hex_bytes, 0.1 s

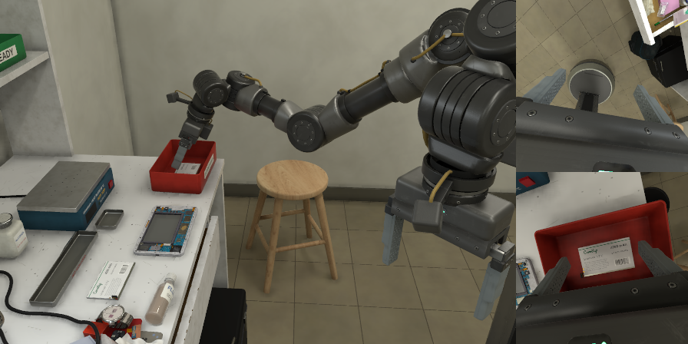R -211 591 1171, -42 91 5, 13 0 99, 110. L 201 381 430, 0 100 0, -65 0 76, 110. Camera 656, 0 49 87, 100 1 0

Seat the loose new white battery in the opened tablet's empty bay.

83D78C797806824800000800800800800800800000
